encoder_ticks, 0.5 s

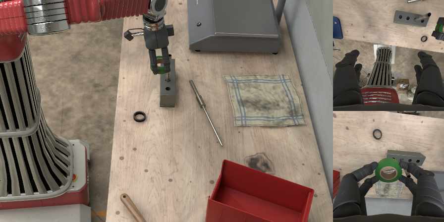R joints -44 140 40 100 -65 63 132, 544 -277 195, 15 0 -99, 0 100 0, 45, tips 19 -30 146, 18 31 146, -18 31 146, -18 -31 146. L joints 114 3 -88 77 -69 97 -14, 465 -77 294, 0 0 -100, 0 -100 0, 126, tips 18 74 147, 18 -74 147, -18 -74 147, -18 74 147. Torso joints 477. Camera 373 -1433 1246, 12 67 -73, 99 -12 5
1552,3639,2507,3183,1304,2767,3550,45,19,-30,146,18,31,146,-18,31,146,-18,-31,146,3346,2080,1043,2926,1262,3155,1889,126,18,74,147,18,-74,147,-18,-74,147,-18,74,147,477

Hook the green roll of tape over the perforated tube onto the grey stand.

1453,3715,2629,3086,1290,2817,3589,31,19,-17,143,18,11,141,-18,12,141,-18,-12,141,3346,2080,1043,2926,1262,3155,1890,126,18,74,147,18,-74,147,-18,-74,147,-18,74,147,478
